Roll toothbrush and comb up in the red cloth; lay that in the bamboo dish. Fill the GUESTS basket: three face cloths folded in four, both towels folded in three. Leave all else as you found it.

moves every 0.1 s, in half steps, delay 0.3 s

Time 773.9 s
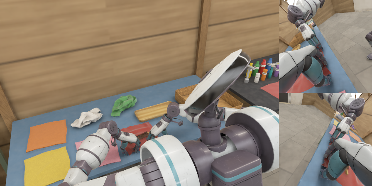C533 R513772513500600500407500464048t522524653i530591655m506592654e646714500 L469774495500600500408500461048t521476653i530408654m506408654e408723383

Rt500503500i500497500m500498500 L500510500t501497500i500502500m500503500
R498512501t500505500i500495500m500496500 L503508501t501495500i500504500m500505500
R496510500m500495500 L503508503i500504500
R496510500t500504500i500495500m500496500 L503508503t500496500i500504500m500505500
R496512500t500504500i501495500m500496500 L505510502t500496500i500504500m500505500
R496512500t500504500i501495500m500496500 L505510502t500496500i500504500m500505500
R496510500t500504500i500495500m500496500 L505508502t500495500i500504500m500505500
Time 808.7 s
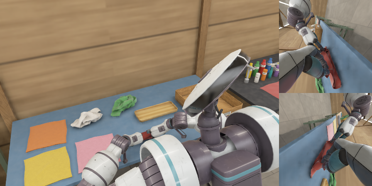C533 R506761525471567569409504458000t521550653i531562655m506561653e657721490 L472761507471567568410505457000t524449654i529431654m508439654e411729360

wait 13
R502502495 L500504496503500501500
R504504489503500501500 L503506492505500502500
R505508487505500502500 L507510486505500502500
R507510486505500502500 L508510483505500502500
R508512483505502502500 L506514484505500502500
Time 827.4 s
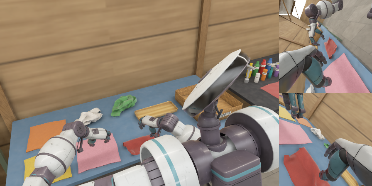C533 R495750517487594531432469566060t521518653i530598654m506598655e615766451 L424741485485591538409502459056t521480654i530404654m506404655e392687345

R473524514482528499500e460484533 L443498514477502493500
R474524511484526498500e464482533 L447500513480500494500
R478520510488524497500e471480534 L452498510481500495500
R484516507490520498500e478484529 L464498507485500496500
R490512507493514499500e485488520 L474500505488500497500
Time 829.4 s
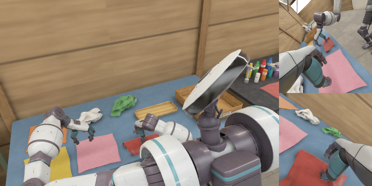C533 R485766521498600506465493593060t521518653i530598654m506598655e599759466 L402740488497600508408500461056t521480654i530404654m506404655e392693368

R500516500
R500510500
hold
hold
hold
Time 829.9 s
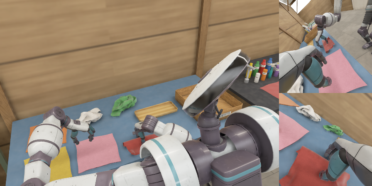C533 R485771521499600503465496594060t521518653i530598654m506598655e598760465 L402740488497600508408500461056t521480654i530404654m506404655e392693368

Rt500504500i500497500m500496500
Rt500506500i500495500m500495500
Rm500495500
Rt500505500i500496500m500495500
Rt500504500i500496500m500495500
Rt500504500i500496500m500495500
Rt500504500i500496500m500495500
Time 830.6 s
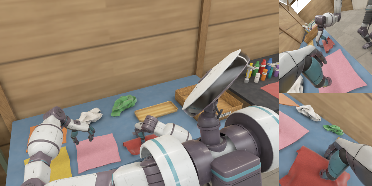C533 R485771521499600504465496594051t522523653i530594654m506594655e599760464 L402740488497600508408500461056t521480654i530404654m506404655e392693368

Rt500504500i500496500m500495500
Rt500504500i500496501m500495500
Rt500505500i500496501m500495500
Rt500505500i500495500m500495500
Rt499505500i500493500m500495500
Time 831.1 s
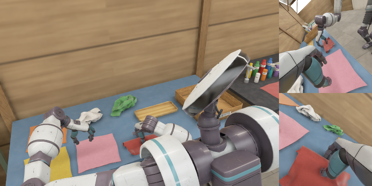C533 R485771521499600503465496594038t522528653i530588654m506586655e599760464 L402740488497600508408500461056t521480654i530404654m506404655e392693368

Rt499505500i500493500m500495500
Rt500505500i500494500m500495500
R500502500t500506500i500493500m500494500
Rt500506500i500493500m500494500
Rt500507499i500493499m500494499
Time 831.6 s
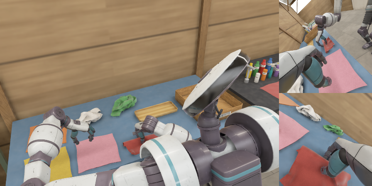C533 R485771521499600504465496594025t521534654i530580655m506579655e599760464 L402740488497600508408500461056t521480654i530404654m506404655e392693368

Rt500503499i500492499m500493499
Ri500497499m500493499
Rt500508498i500496498m500498499
Rt501513497i500494497m500498498
Rt501514497i500493498
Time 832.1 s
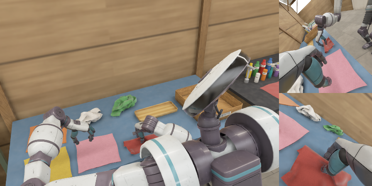C533 R485771521499600504465496594015t521537654i530573655m506572655e599760464 L402740488497600508408500461056t521480654i530404654m506404655e392693368

Rt501512498i500494499
R500502500
hold
hold
hold
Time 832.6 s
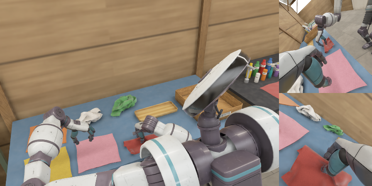C533 R485771521499600504465496594014t521537654i530572655m505572654e599760464 L402740488497600508408500461056t521480654i530404654m506404655e392693368

hold
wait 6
R500500500497500499500
R500496500
R499490503497500497500
R499486503495500498500t500511497
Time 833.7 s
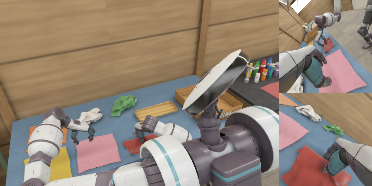C533 R485770521499600503465497594014t521537654i530572655m505572654e599760464 L402740488497600508408500461056t521480654i530404654m506404655e392693368

R498484501495500498500i500494498e494486520
R500482500495500498500e500480530
R501480502495500498500e499478533
R501482502495500498500e498480529
R499484503495500498500e494484520
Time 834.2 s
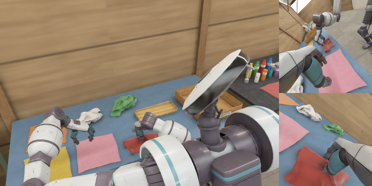C533 R485767521501600499465501594011t521540654i530571655m505572654e597758467 L402740488497600508408500461056t521480654i530404654m506404655e392693368

R499484503495500498500
R500488500495500498500
R500492500
hold
hold
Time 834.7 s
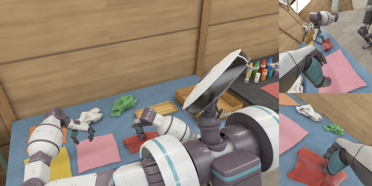C533 R485763521502600494465506593011t521540654i530571655m505572654e596754473 L402740488497600508408500461056t521480654i530404654m506404655e392693368

hold
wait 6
R501488506497500499500
R503476512
R504466518495498498500
R505462522495498498500
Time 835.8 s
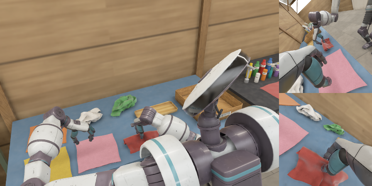C533 R485762521503600494465507593011t521540654i530571655m505572654e595753474 L402740488497600508408500461056t521480654i530404654m506404655e392693368

R507460525495500498500e497466543
R509462531494500496500e509456555
R511468541494500496500e507460545
R514478546493500499500e502472530
R515486548493500499500
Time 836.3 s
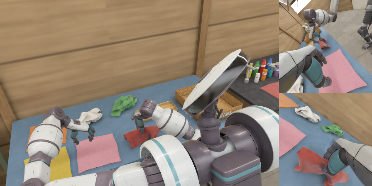C533 R486753526504599489464512593011t521540654i530571655m505572654e593748480 L402740488497600508408500461056t521480654i530404654m506404655e392693368

R515488548
R515490550497498499500
R515494550497498499500
R515494550497500499500
R517494549497500499500
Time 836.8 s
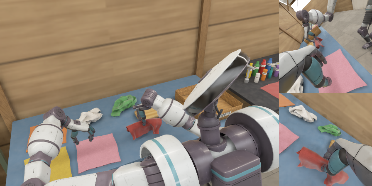C533 R490747538507599484465517592011t521540654i530571655m505572654e594740489 L402740488497600508408500461056t521480654i530404654m506404655e392693368

R518494551
R517496549497500499500
R515498550
R515496550
R515496550500500500500
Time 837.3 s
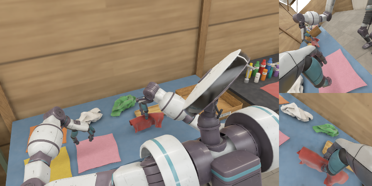C533 R494746552508598481464520591011t521540654i530571655m505572654e595735494 L402740488497600508408500461056t521480654i530404654m506404655e392693368

R515498548497500499500
R514498551497500499500
R514498551
R514500551497498499500
R514500551
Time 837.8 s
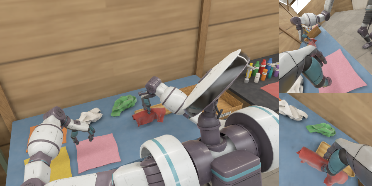C533 R499745565509597478464523590011t521540654i530571655m505572654e594730498 L402740488497600508408500461056t521480654i530404654m506404655e392693368

R512500552498500501500
R511502550497500499500
R511500550
R511500550499500498500
R512502552497500499500
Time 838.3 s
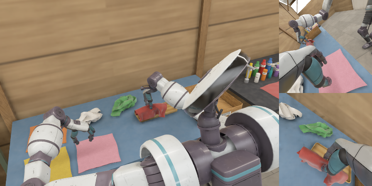C533 R503745579510596476463526589011t521540654i530571655m505572654e592724503 L402740488497600508408500461056t521480654i530404654m506404655e392693368

R510502552e488464518
R510504552497498499500
R510502552
R509504551500500500500
R508506549500500500500
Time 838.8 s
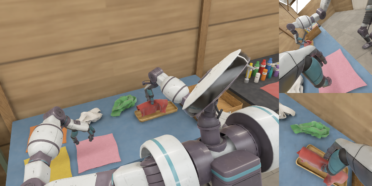C533 R505746593511595472463530588011t521540654i530571655m505572654e588715507 L402740488497600508408500461056t521480654i530404654m506404655e392693368

R506512543
R504520533
R501522522
R499518513
hold
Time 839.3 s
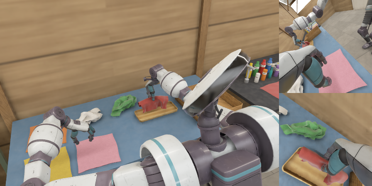C533 R508747607512595470463532587011t521540654i530571655m505572654e581704511 L402740488497600508408500461056t521480654i530404654m506404655e392693368

hold
R502500499
hold
hold
hold
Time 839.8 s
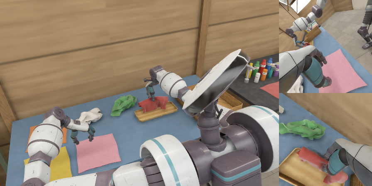C533 R508751610512595471463531587011t521540654i530571655m505572654e579702512 L402740488497600508408500461056t521480654i530404654m506404655e392693368

hold
hold
hold
hold
hold
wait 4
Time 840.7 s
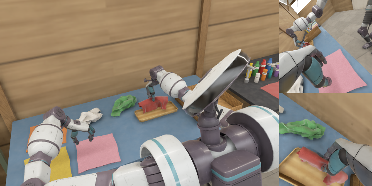C533 R508751610512595471463531587011t521540654i530571655m505572654e579703512 L402740488497600508408500461056t521480654i530404654m506404655e392693368

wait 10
R502500495
R504498489
R504498485
R505498481
R507500477
R507498477
R506498478500500500500
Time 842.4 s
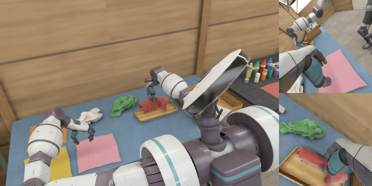C533 R509751607512595471463531587011t521540654i530571655m505572654e581705511 L402740488497600508408500461056t521480654i530404654m506404655e392693368

R506500478
R507502477
R507504477
R508508479
R506510480
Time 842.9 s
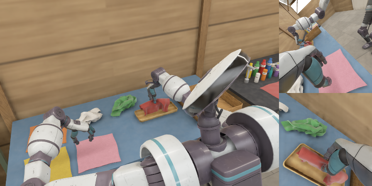C533 R510751601512595472463530588010t521540654i530571655m505572654e587711509 L402740488497600508408500461056t521480654i530404654m506404655e392693368

R505510482
R504508485
R503508488
R503508492
R501502497
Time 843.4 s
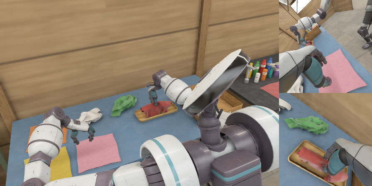C533 R512753596512595472463530588010t521540654i530571655m505572654e592717507 L402740488497600508408500461056t521480654i530404654m506404655e392693368

hold
hold
R500490500
R499480503502502499500
R498470505
R497466508503500501500
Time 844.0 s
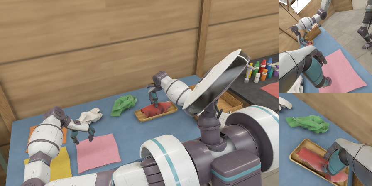C533 R513754594512595472463531587010t521540654i530571655m505572654e593719506 L402740488497600508408500461056t521480654i530404654m506404655e392693368

R496464515503500503500
R494468520503500501500
R491478528504500500500
R487486534505500502500e484472514
R486494537e481472513
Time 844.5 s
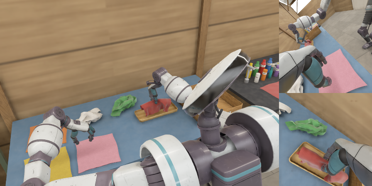C533 R512746596511596474463529588010t521540654i530571655m505572654e592716507 L402740488497600508408500461056t521480654i530404654m506404655e392693368

R485492540503500501500e474470511
R486496537503500501500e471472508
R486496537505500502500e473470508
R486498537
R486500537504500500500
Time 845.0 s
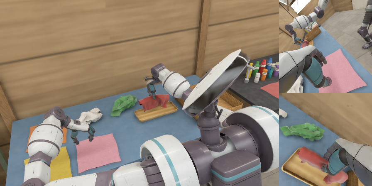C533 R509743605510596476463526589010t521540654i530571655m505572654e586708511 L402740488497600508408500461056t521480654i530404654m506404655e392693368

R485500540505500502500
R484500538505500502500
R486502539507500501500
R484504538508500503500
R486508539508500503500
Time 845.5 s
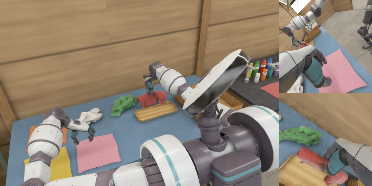C533 R505742616509597478462524590010t521540654i530571655m505572654e577697513 L402740488497600508408500461056t521480654i530404654m506404655e392693368

R487512534507500501500
R491520524
R494526511
R498526505503500501500
R502520504
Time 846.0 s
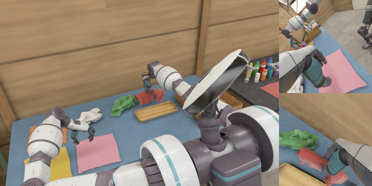C533 R501744626507598483462519591010t521540654i530571655m505572654e564684514 L402740488497600508408500461056t521480654i530404654m506404655e392693368

R501510502
hold
hold
hold
hold
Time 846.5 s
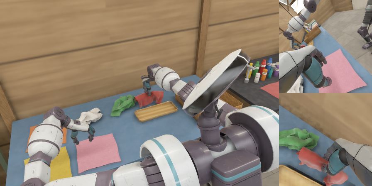C533 R500750628507598484462518591010t521540654i530571655m505572654e560679513 L402740488497600508408500461056t521480654i530404654m506404655e392693368

hold
hold
hold
hold
hold
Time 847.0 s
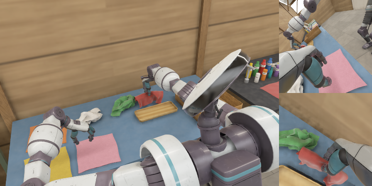C533 R500750628507598484462517591010t521540654i530571655m505572654e560679513 L402740488497600508408500461056t521480654i530404654m506404655e392693368

hold
hold
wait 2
R502502495
R504504489497500499500
R506510484
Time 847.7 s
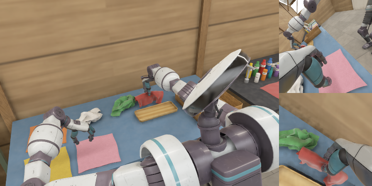C533 R500750628507598484462517591010t521540654i530571655m505572654e560679513 L402740488497600508408500461056t521480654i530404654m506404655e392693368

R505504482497500499500
R507512477496500500500
R507508477496500500500
R507510477495500498500
R507512477495500498500
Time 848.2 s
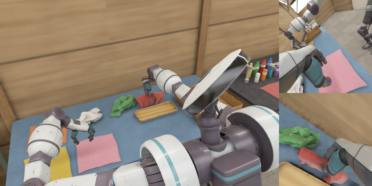C533 R501751624508598482462519591010t521540654i530571655m505572654e566689513 L402740488497600508408500461056t521480654i530404654m506404655e392693368

R508510479495500498500
R508512479495500498500
R506510480495500498500
R507514477
R508512479497500499500
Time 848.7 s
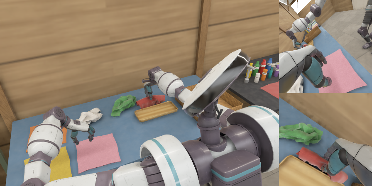C533 R503754618509597479463523590010t521540654i530571655m505572654e572698512 L402740488497600508408500461056t521480654i530404654m506404655e392693368

R508514479
R506512480
R506514478
R508514479
R508512479
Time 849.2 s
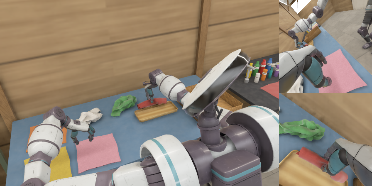C533 R505757612510597477463525589010t521540654i530571655m505572654e577705510 L402740488497600508408500461056t521480654i530404654m506404655e392693368

R508512479e526520495
R508512479
R509514481
R506510484501500502500
R505508487
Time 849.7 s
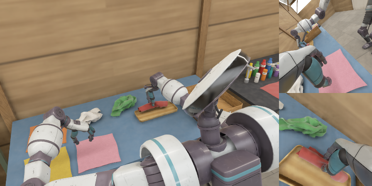C533 R507761606510597477463525589010t521540654i530571655m505572654e584712508 L402740488497600508408500461056t521480654i530404654m506404655e392693368

R505506491
hold
R499502498500500500500
hold
R500500500
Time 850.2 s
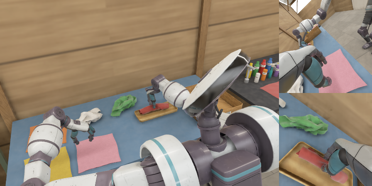C533 R509763603510597478463524590010t521540654i530571655m505572654e589717506 L402740488497600508408500461056t521480654i530404654m506404655e392693368

hold
hold
hold
hold
hold
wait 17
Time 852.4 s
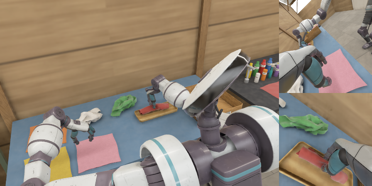C533 R509763603510597478463524590010t521540654i530571655m505572654e589718506 L402740488497600508408500461056t521480654i530404654m506404655e392693368

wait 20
R501502497
R502504495501498502500
R504506494
R506506493503500501500
R504506494
R503508492503500501500
R501506493
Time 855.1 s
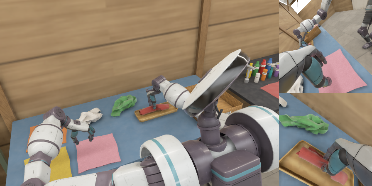C533 R509764602509597478462523589010t521540654i530571655m505572654e590719505 L402740488497600508408500461056t521480654i530404654m506404655e392693368

R502508495501500502500
R502508495503500501500
R504510494503500501500
R502510495503500501500
R503508497503500501500
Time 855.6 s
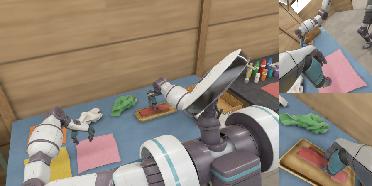C533 R510766600508598481462521590010t521540654i530571655m505572654e593722504 L402740488497600508408500461056t521480654i530404654m506404655e392693368

R500500500500500500500
R501498502500500500500
hold
hold
hold
